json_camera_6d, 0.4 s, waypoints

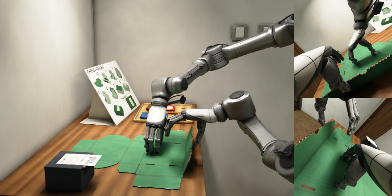R 44 180 1226, -1 98 21, -29 20 -93, 81, tips 11 3 134, 25 100 135, 5 102 135, -11 100 131. L 116 139 1112, -46 85 26, 88 48 -2, 82, tips 11 -1 133, 25 -99 135, 7 -99 135, -11 -100 131. Base. Camera 463, -1 -98 -22
{"right": {"position": [0.044, 0.180, 1.226], "rotation": [0.956, 0.073, -0.285, -0.294, 0.200, -0.935], "gripper": 0.081, "thumb": [0.011, 0.003, 0.134], "index": [0.025, 0.100, 0.135], "middle": [0.005, 0.102, 0.135], "ring": [-0.011, 0.100, 0.131]}, "left": {"position": [0.116, 0.139, 1.112], "rotation": [0.141, -0.216, 0.966, 0.877, 0.479, -0.021], "gripper": 0.082, "thumb": [0.011, -0.001, 0.133], "index": [0.025, -0.099, 0.135], "middle": [0.007, -0.099, 0.135], "ring": [-0.011, -0.100, 0.131]}, "base": [0.000, 0.000, 0.000]}

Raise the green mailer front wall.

{"right": {"position": [0.046, 0.190, 1.230], "rotation": [0.957, 0.063, -0.285, -0.292, 0.208, -0.934], "gripper": 0.083, "thumb": [0.011, 0.003, 0.134], "index": [0.025, 0.099, 0.135], "middle": [0.007, 0.102, 0.136], "ring": [-0.011, 0.099, 0.131]}, "left": {"position": [0.066, 0.144, 1.120], "rotation": [0.138, -0.213, 0.967, 0.898, 0.438, -0.032], "gripper": 0.063, "thumb": [0.012, -0.011, 0.134], "index": [0.025, -0.099, 0.135], "middle": [0.007, -0.099, 0.135], "ring": [-0.011, -0.099, 0.131]}, "base": [0.000, 0.000, 0.000]}
